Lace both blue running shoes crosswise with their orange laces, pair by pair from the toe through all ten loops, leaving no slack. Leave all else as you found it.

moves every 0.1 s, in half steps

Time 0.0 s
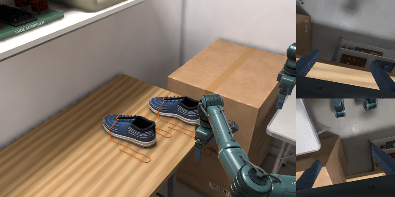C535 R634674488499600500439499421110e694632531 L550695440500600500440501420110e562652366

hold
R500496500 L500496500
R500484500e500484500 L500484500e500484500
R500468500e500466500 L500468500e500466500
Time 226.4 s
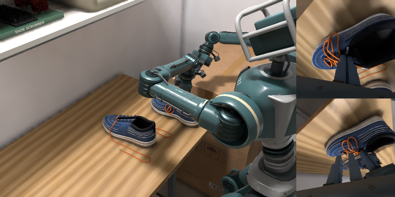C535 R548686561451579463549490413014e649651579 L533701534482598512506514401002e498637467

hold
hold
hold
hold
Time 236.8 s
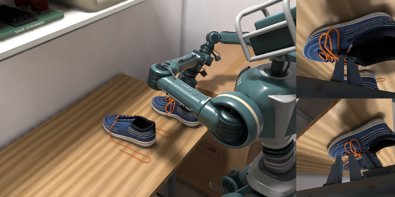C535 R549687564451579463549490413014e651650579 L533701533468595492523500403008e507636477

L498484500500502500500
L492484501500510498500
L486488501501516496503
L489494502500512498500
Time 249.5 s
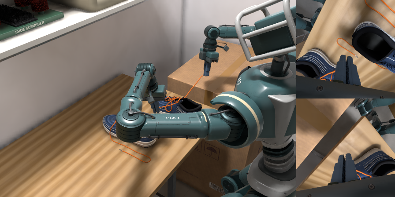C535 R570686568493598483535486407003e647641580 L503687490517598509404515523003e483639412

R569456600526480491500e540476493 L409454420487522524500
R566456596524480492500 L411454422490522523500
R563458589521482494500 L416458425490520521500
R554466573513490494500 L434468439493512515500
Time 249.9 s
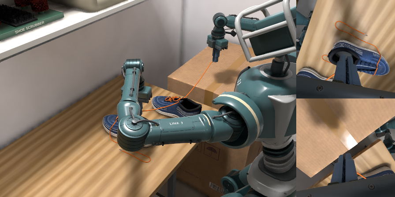C535 R584677588499600498546499411003e656637578 L485678475502600501407502536003e486636401

R541478552507496497500 L453476455
R521488528502498498500 L474488475498502502500
R506496509 L492496490
hold
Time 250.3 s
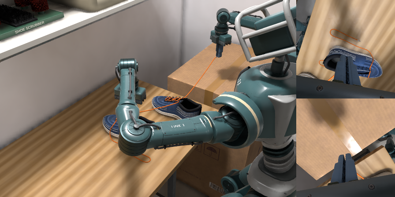C535 R588675593500600500547500412003e659637577 L480676470501600500407501538003e487637396

hold
hold
hold
hold
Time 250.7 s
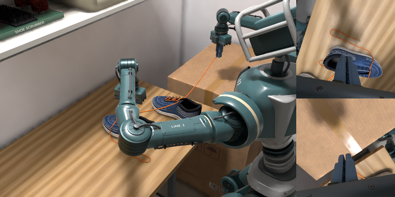C535 R588675593500600500547500412003e659637577 L480676470501600500407501538003e487637396

hold
hold
R504498503 L496500497
R505498507 L493498495
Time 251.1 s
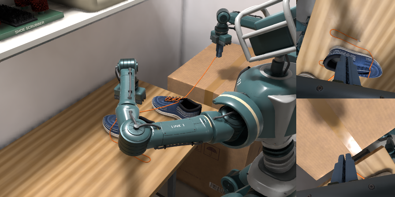C535 R588675593500600500547500412003e659637577 L480676470501600500407501538003e487637396

R506496509 L493496493
R507496507 L493496493
R509496508 L493496493
R509496508 L493496493
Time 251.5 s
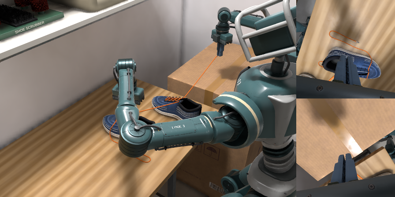C535 R590674595500600500547500412003e660637577 L478675468501600500407501538003e487637395

R507496507 L494496491
R507498507 L492496490
R506496509 L492496490
R508496510 L491496492
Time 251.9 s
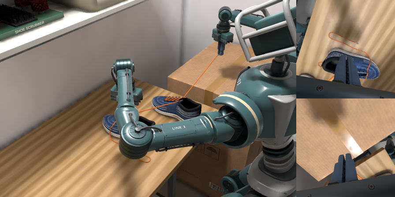C535 R591673596500600499548500412003e661637577 L477674467501600500408501538003e488637394

R498500498 L502500502
R497502495
hold
L498500498
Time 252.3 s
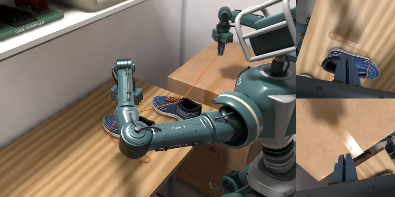C535 R590673596500600500548500412003e660637577 L477675467501600500407501538003e488637394

hold
hold
R466500484500484500500 L520454524516490523500
R431500465500466500500 L543410551535480543500
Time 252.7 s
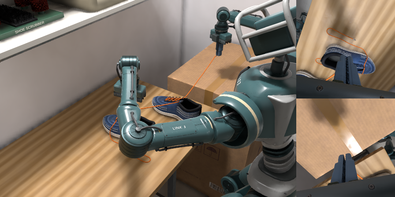C535 R586673593500600500554500416003e659637577 L480668470489599508406487533003e488636394

R417500456502458500500 L560400570548474548500
R418502458500460500500 L567416579554472537500
R418502458500460500500e428488503 L575442589550468517500e491464547
R419502456500460500500 L582468597540468495500e488458573
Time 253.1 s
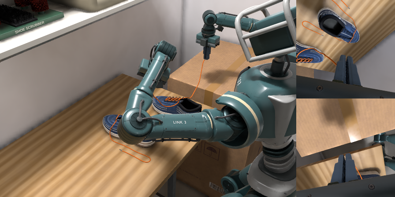C535 R568674584501600500577500436003e643635579 L495653488464586536408461502003e487629399

R418500458500460502500 L579498598522476478500
R418502458500460500500 L572518595508490469500
R420504461500460500500 L546532582493516474500
R421508463500460500500 L518538566482546487500
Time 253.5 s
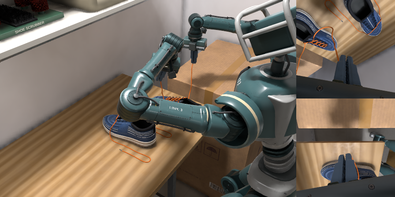C535 R551674575501600500593499462003e626634577 L508656506480591537403478503003e485625419

R427514468502460502500 L494544552472570497500
R433522475502462502500 L483546546469582502500e498518553
R440532483503464505500 L478546543469586504500e503514560
R445542490503464505500 L476546542468588506500
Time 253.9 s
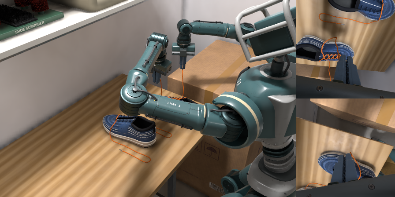C535 R536680570498600502599502490003e612636574 L505666516498598522423484562003e485629431

R452552497505464505500e468514488 L476550540470586507500
R457560504505466505500 L474554540474582507500
R462566509507468505500 L472564540479576506500
R467574514507468505500 L472574542483568505500
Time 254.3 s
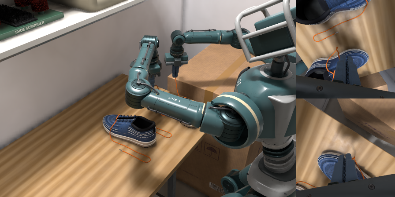C535 R527693572495600506599504515003e606641571 L499679525501600504471497596003e488634447

R468578517507468507500 L472586542489562504500
R468578517505468507500 L470594541495556503500e515536541
R468574517505470507500 L470604541498550502500
R471570515507472505500 L470606541500546500500
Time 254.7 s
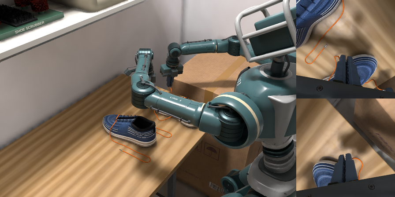C535 R521710575488599508592508538003e602650570 L493700534500600499511501599003e492642458

R473564513505478505500 L472606540500544500500
R477554512503484505500 L473600538502538500500
R482544511 L476586532502528502500
R484536509502498500500 L479570527502516502500
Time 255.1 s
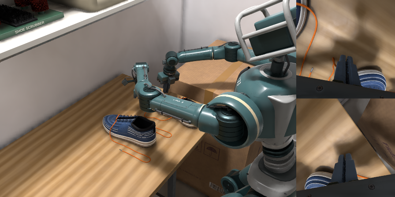C535 R516721578485599509588509547003e599656567 L488720542500600499535501594003e498654467

R484532507 L483556523502508500500
R486528508 L487544518
R493518505 L492526511
R498506500500500502513 L497508504500500500513
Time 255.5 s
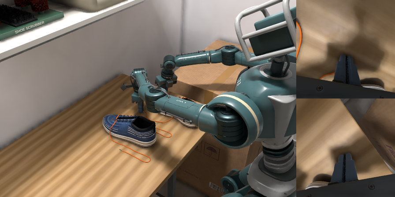C535 R514726579486598510588508547005e595660564 L485728545500600500537500593003e504659473

hold
R500500500500500500500
hold
L500500500
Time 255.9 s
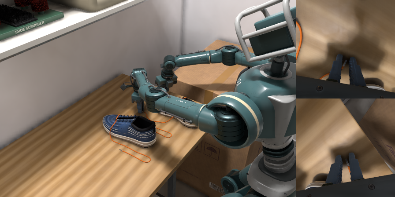C535 R514726579485598509588509547016e595660564 L485727545500600499537500593016e504659473

hold
hold
hold
hold
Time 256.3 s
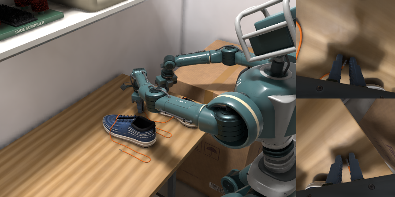C535 R514726579485598509588509547016e595660564 L485727545500600500537500593016e504659473

hold
hold
hold
hold
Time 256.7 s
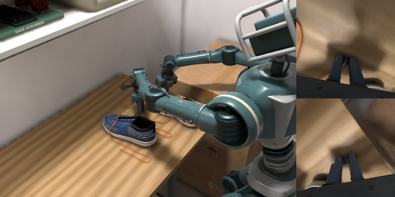C535 R514726579485598509588509547016e595660564 L485727545500600500537500593016e504659473

hold
R507462497500500500540e508474512 L505462495502500500540e480474488
R516426493498500498540e519454520 L511424486502500500540e463452469
R536406480497500495539e533450529 L524404468500500502540
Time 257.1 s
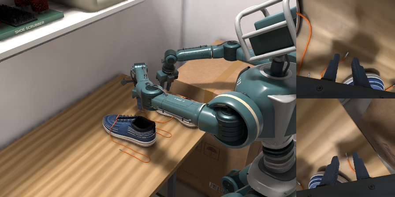C535 R516716578486599509588508547035e597655566 L487717543500600500537500593032e500654470

R555410467494500491500e545454531 L538408450500500500533
R563410465494500489500e546452529 L543410443
R564410463494500489500 L545410441
R564408463494500491500 L545408441
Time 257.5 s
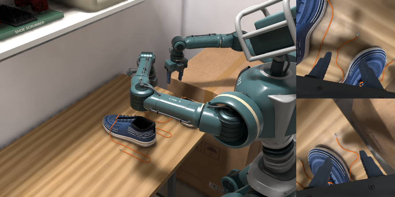C535 R529696570493600505588504547060e607645572 L496697530499600501537500593060e491644456

R564408463492500490500 L545408441
R564408463492500488500e535456511 L545408441
R559416466494500489500e529454505 L543416445
R539448479 L527446464
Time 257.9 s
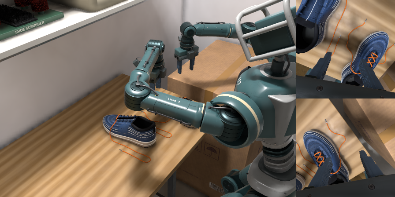C535 R542678563499600501588501547060e615635575 L505679518499600501537500593060e487635446

R516482493
R502500500498500498500
hold
L500500500500500500500
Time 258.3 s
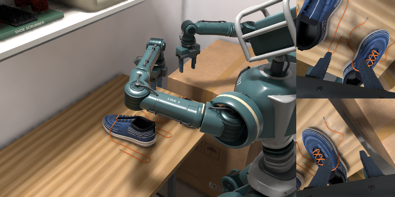C535 R543677562500600500588500547060e616634575 L506678518500600500537500593060e487634445

hold
B500501504
B501505517
B501510535
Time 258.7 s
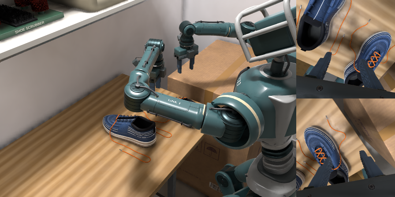C535 R539677560500600500587500550060e613634574 L503678514499600500534500594060e487634443

B501515551
R496498497 B501518561
B501519565
B501517561
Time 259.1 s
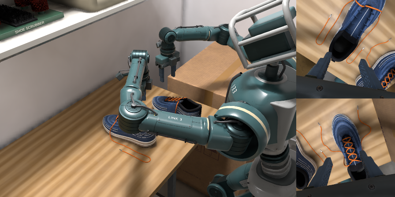C535 R515677539500600500576500565060e587634568 L488678488500600500516500599060e485634417

B501514550
B501510535
B500505517
hold
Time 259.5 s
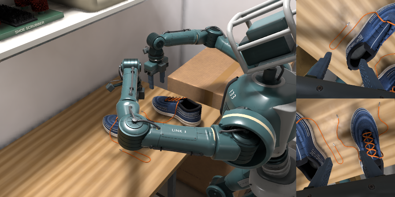C535 R504677528500600501570500571060e570634562 L482678475500600500508500600060e486634400

hold
hold
hold
hold
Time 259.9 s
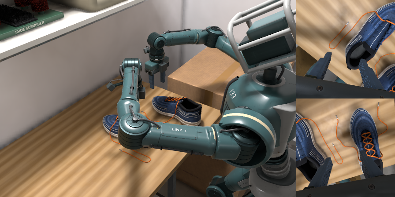C535 R505677529500600500570500571060e571634562 L483678475500600500508500600060e486634401

hold
R484502519486530499460 L502502531500510500476
R468506539472562497460 L505502562500518500500
R462508550468574498460 L506504576500522500500
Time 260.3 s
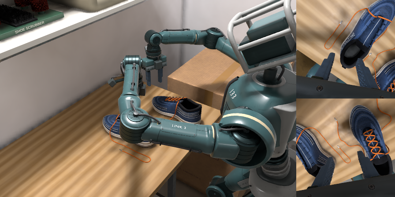C535 R501678534499599487588507547047e571637563 L483679484500600500516500599042e487634407

R463506548468576498463 L507504574500522500500
R461504544468574498500e509516508 L507504571500522500500
R459506547468574498500e505516505 L507502572500524500500
R458504549468574498500e503514505 L505504574500524500500
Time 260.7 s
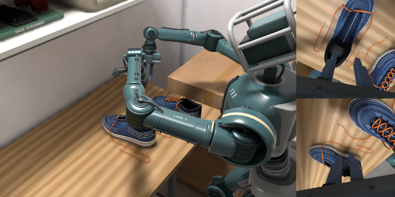C535 R492679544488593466599510491014e572640564 L485680499500600500533500594036e490634423

R458504549468574498500 L505504574500522500500
R456502551468574498500 L507502572502522500500
R458506553468574498500 L507504572502522500500
R456504553468574498500 L505504574500522500500
